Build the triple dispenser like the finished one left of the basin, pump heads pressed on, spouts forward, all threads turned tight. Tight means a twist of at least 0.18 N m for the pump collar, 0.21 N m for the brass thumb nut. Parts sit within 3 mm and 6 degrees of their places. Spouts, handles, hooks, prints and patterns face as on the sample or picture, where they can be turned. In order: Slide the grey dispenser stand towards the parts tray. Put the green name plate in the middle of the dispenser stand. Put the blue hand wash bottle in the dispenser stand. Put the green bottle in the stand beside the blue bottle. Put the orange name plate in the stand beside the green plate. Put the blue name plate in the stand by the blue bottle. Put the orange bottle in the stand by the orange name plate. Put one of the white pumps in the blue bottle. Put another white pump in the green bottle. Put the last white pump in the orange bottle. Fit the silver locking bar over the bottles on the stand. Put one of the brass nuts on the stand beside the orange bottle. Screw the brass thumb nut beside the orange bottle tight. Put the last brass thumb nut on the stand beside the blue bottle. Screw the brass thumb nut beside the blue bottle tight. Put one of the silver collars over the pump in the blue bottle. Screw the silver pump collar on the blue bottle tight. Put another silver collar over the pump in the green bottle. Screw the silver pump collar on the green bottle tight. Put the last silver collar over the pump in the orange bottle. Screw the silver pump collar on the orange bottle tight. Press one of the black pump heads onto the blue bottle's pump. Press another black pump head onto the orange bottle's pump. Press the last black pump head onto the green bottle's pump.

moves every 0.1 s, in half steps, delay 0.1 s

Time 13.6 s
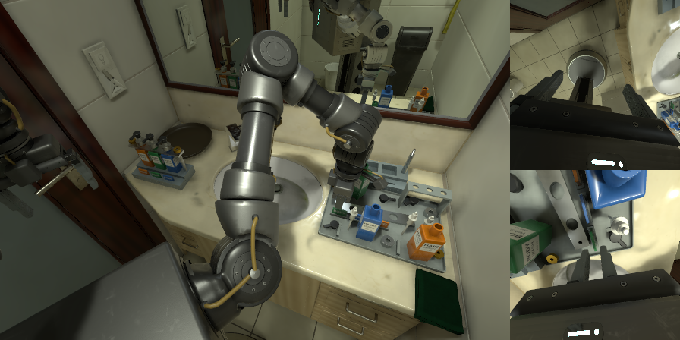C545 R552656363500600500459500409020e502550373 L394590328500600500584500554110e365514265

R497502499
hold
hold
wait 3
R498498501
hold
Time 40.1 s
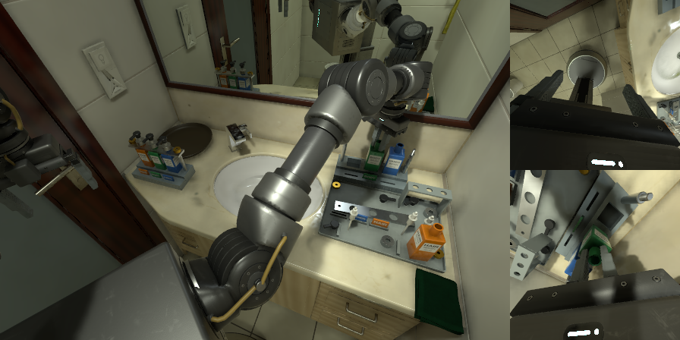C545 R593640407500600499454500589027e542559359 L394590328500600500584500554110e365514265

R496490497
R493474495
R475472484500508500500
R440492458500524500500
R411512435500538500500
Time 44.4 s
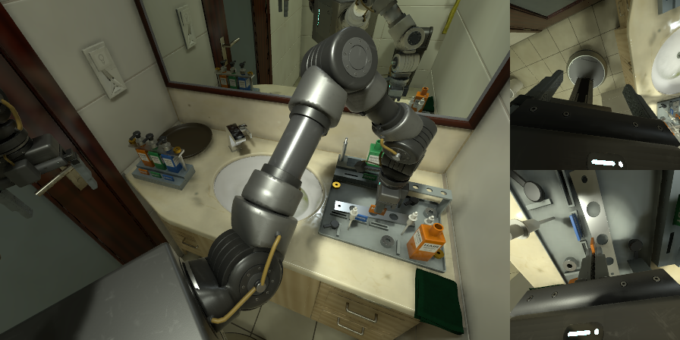C545 R580659361500600500540500592004e532547358 L394590328500600500584500554110e365514265

R478480638e480506518
R479480631500498500500e488512516
R483484617e495518516
R487502580
R493518545
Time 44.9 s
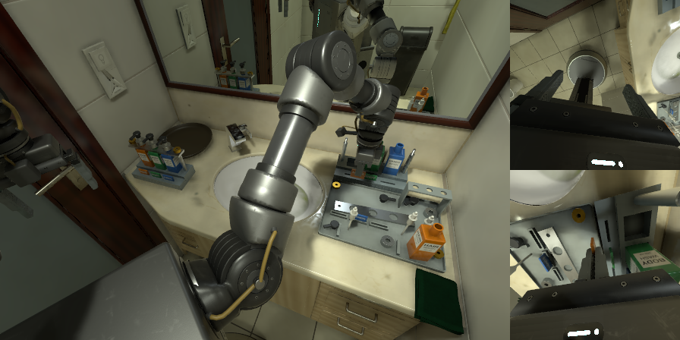C545 R575654394500600499539501592004e527549364 L394590328500600500584500554110e365514265

R497522520
R500516504
R499510498
hold
R500502500
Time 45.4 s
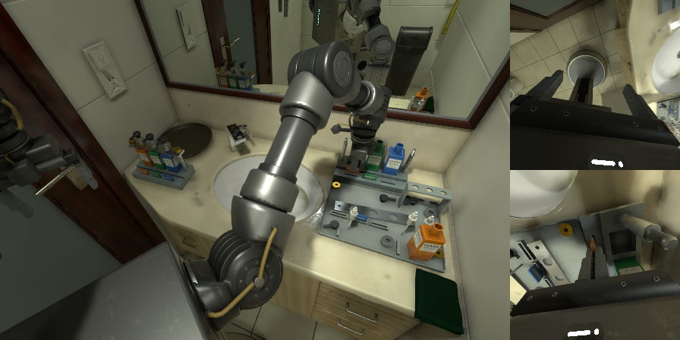C545 R574658400500600500539500592004e528553366 L394590328500600500584500554110e364514265

hold
hold
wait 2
R500500500
R500504500501502502500
R500508500
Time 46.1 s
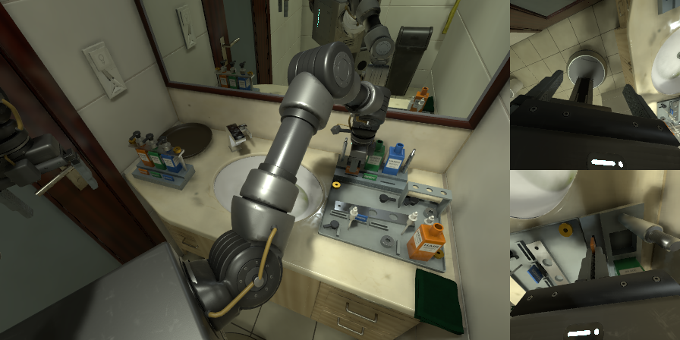C545 R574659400500600500539500592004e528554366 L394590328500600500584500554110e365514265

R500510500501502502500
R502510499
R501510497
R499510498
R499510498
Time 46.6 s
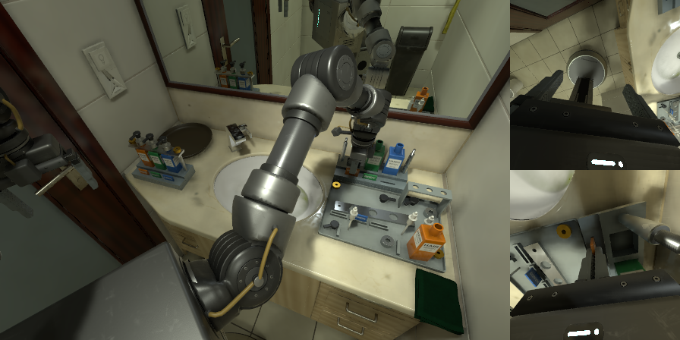C545 R574661400499600500540500592004e530555366 L394590328500600500584500554110e365514265

R500512500
R500512500
R500508500
hold
hold
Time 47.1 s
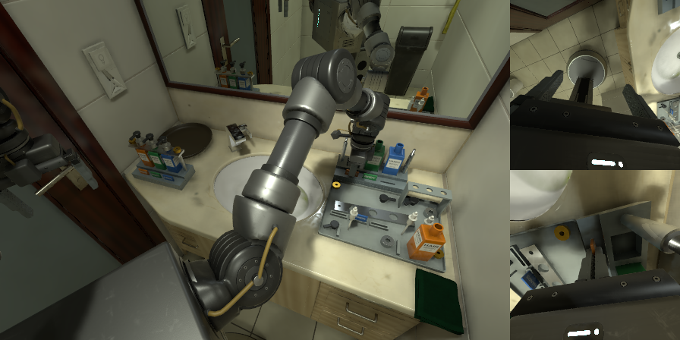C545 R574664400499600500540500592004e530557367 L394590328500600500584500554110e364514265

R500502500501500502510
hold
hold
hold
hold
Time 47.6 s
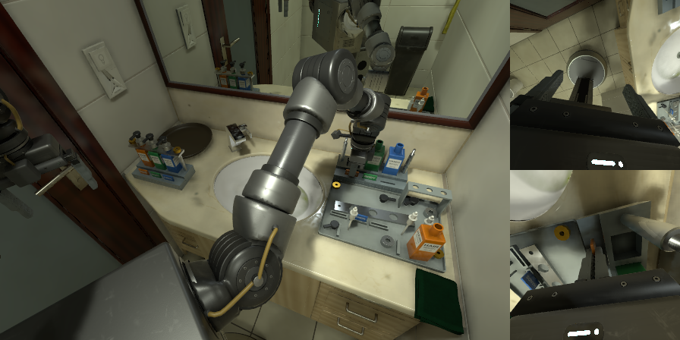C545 R574664400498600501540500592004e530557367 L394590328500600500584500554110e365514265

hold
hold
hold
R499488498500502500500
R499472498499506498500
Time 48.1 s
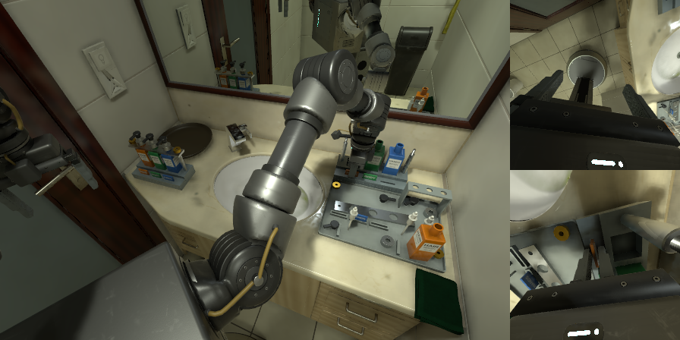C545 R574664400498600501540500592014e531557367 L394590328500600500584500554110e365514265

R497448490497516499500
R496424477496530500500
R495420457494550501500
R493442438489570501500
R491472418487584501500
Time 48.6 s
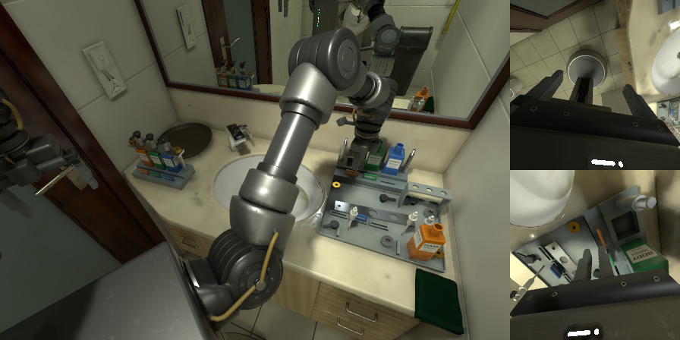C545 R573649394498600498563503578014e528547361 L394590328500600500584500554110e365514265

R490498403484594500500
R488516392483594498500e503476476
R487524381481596495500e499486487
R487526390482592492500e494498501
R488526415482584492500e503506505
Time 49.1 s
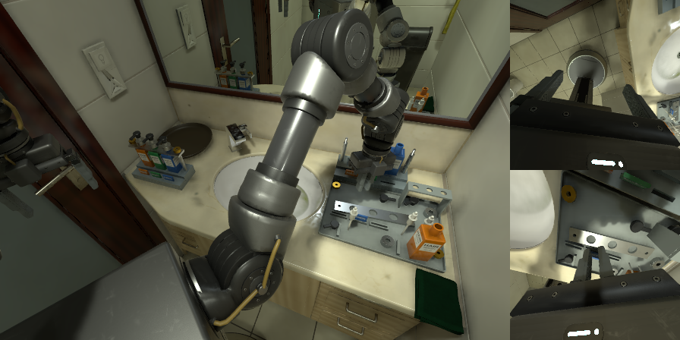C545 R570651368494599487600507506014e528538354 L394590328500600500584500554110e365514265

R492526448484568493500e509510504
R496524472490548494500e514510501
R499518489494528497500
R498510497496514497500
R499506498
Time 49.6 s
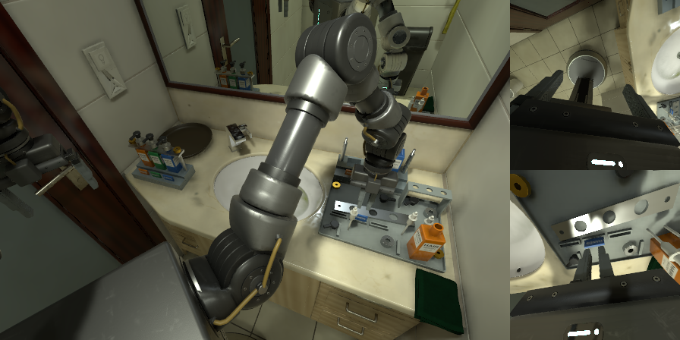C545 R569656358492598481592500461014e530540354 L394590328500600500584500554110e364514265

R499504498
hold
hold
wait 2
R500500500500500500538
hold
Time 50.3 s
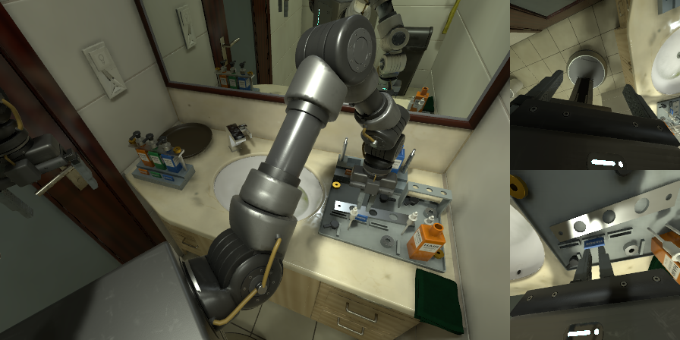C545 R569657358492598481592500460014e530541355 L394590328500600500584500554110e364514265

R500500500
hold
hold
hold
R497506499
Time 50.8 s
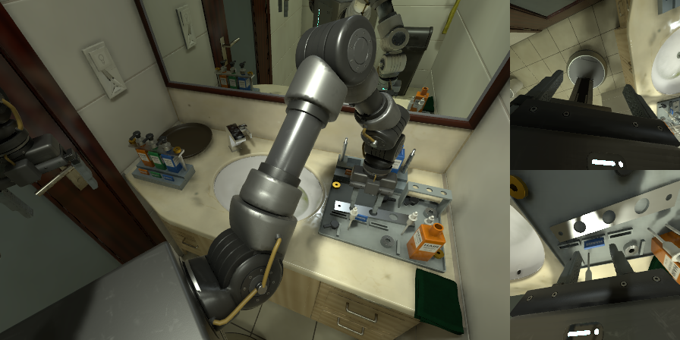C545 R569657358492598481592500460052e530541355 L394590328500600500584500554110e364514265

R496520497
R495532496501500502500
R496540493
R496538493
R496530493
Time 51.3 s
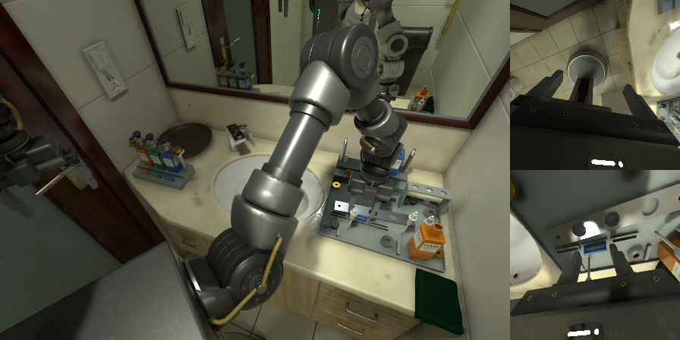C545 R568664357491598481592501460052e533544356 L394590328500600500584500554110e364514265

R497518495
hold
hold
hold
R500498500500500500488
hold
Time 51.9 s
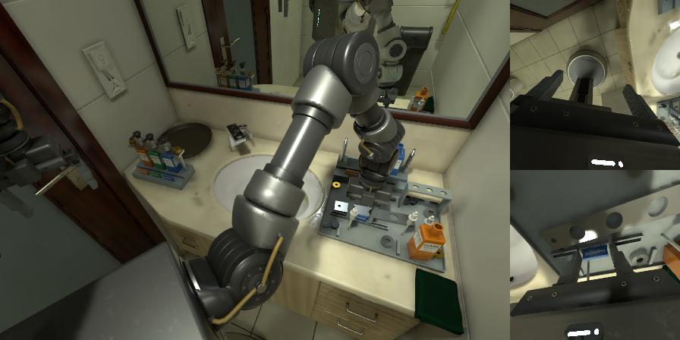C545 R568667356491598481592500460052e534547357 L394590328500600500584500554110e364514265

hold
R500500500
R500494500
R500480500500498500500
R501474502503488501500
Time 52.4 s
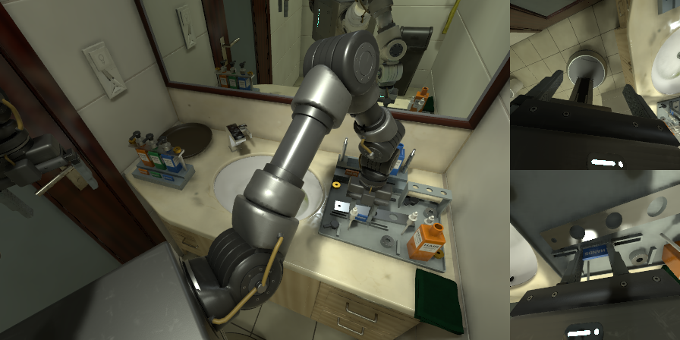C545 R568666356491598481592500460043e534547357 L394590328500600500584500554110e364514265

R501478502506474503500
R504484507510452506500
R512482514513430507500
R522482522516412507500
R531484531517402506500
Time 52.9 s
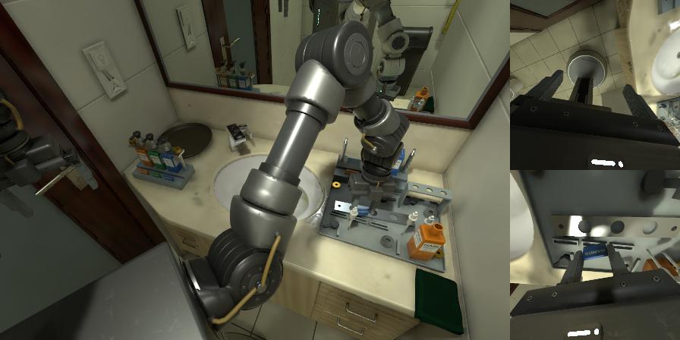C545 R569661358494599485600506499043e530544357 L394590328500600500584500554110e364514265

R542488539519396505500
R550490545518394504500
R554488548516392500500
R555488550515394498500e516522505
R555488550513396495500e520524503
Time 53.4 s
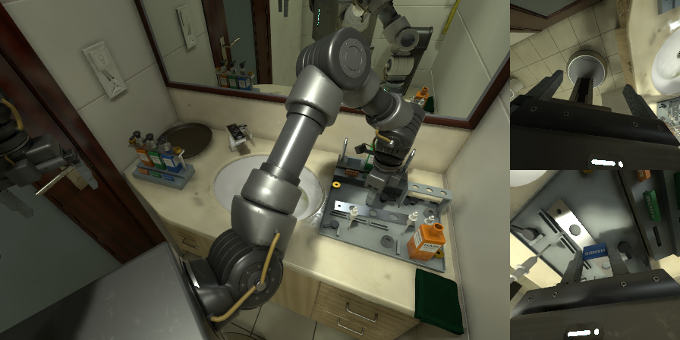C545 R581658369499600497561503579043e531547360 L394590328500600500584500554110e364514265

R554488548512396493500
R555486550513394491500
R553488551512394489500
R551490547510394485500
R543494540509396484500
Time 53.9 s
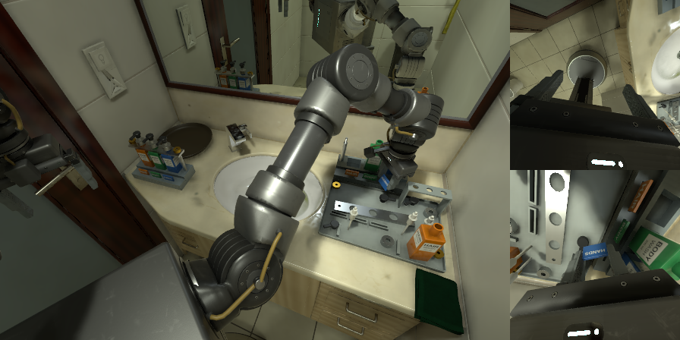C545 R595655382503600508473493596043e536555361 L394590328500600500584500554110e365514265

R534500532508398482500
R522508524505406481500
R513512516505424484500
R507512508502446487500
R502510503502470492500
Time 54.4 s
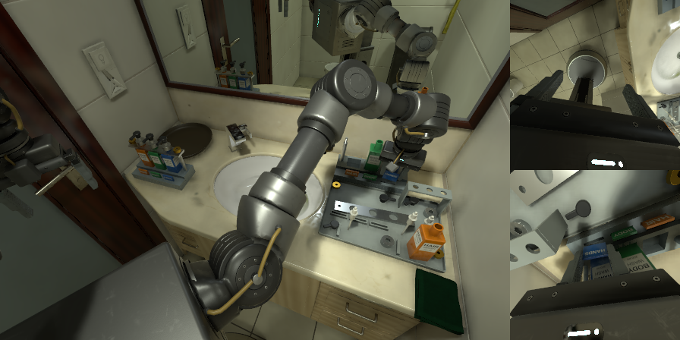C545 R601656389508598518412498548043e539563364 L394590328500600500584500554110e365514265

R500508500503486496500
R499508498
hold
R500504500
hold
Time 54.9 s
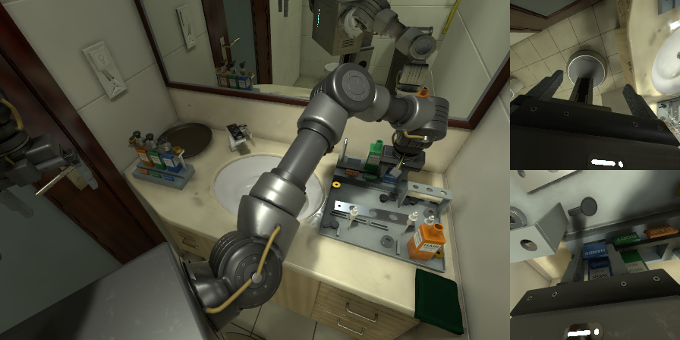C545 R602658389508598520408500539043e539565365 L394590328500600500584500554110e365514265

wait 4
R498502501
R497506499
R497508499
R499510498
R500510500
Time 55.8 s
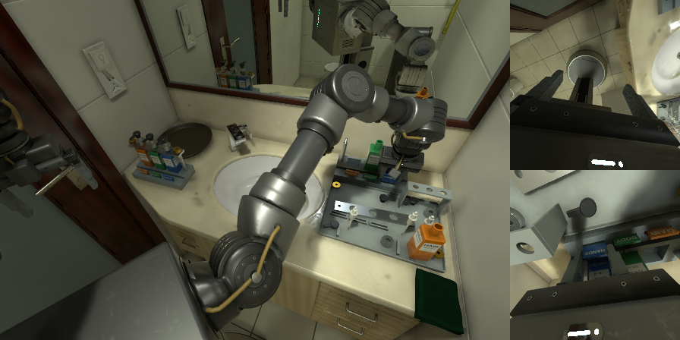C545 R601659389508598520408500540043e539566365 L394590328500600500584500554110e365514265

R500510500
R500510500
R500500500
hold
R500500500
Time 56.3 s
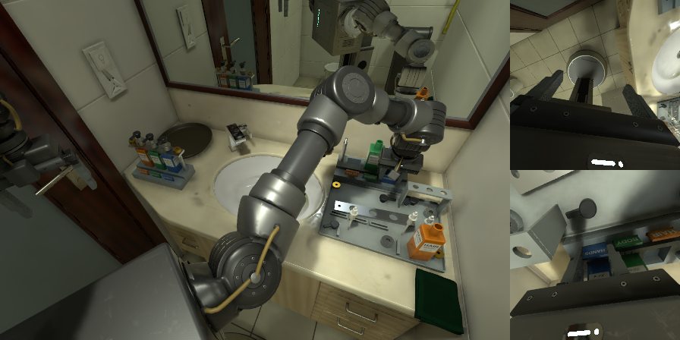C545 R601661389508598520408500540043e540567365 L394590328500600500584500554110e365514265

hold
hold
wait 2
R500498500
R500496500
R499496498498498501500
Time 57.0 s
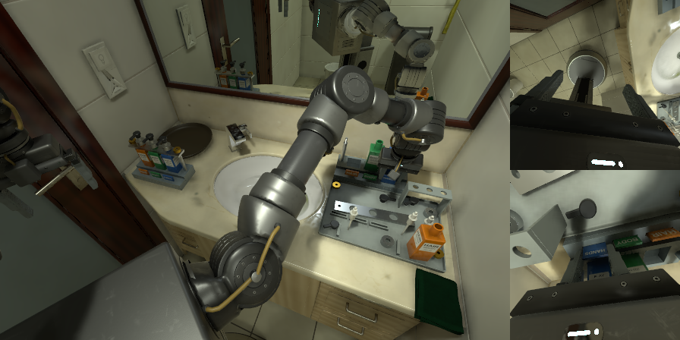C545 R601661389508598519408500540043e539567366 L394590328500600500584500554110e365514265

R499498498496498500500
R499502498
R500506500497500499500
R500510500
R500514500
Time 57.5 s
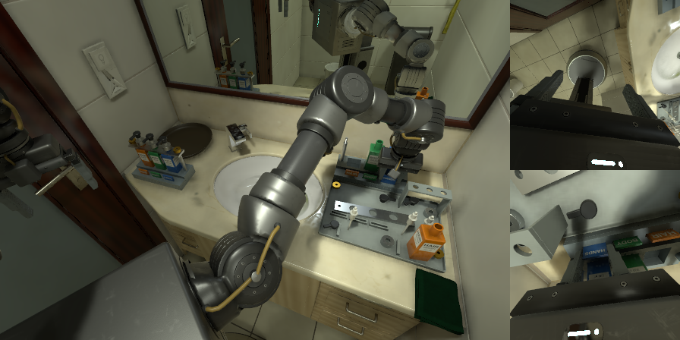C545 R601661389508598517408501539043e539567366 L394590328500600500584500554110e365514265

R500500500
hold
hold
hold
hold
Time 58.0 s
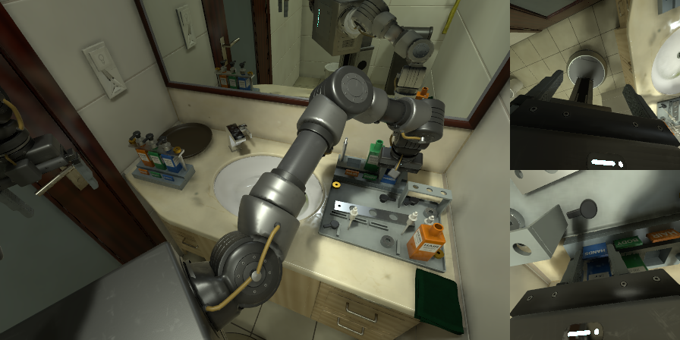C545 R601661389508598517408501539043e539567366 L394590328500600500584500554110e365514265

hold
hold
R502498499
R502496499
hold
R501498502
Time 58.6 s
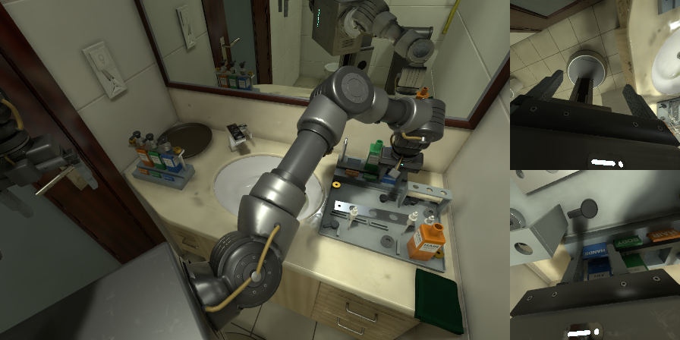C545 R601660389508598517408501539043e539567366 L394590328500600500584500554110e365514265

R501504502
R500510500
R499512498
R500512500
R500512500
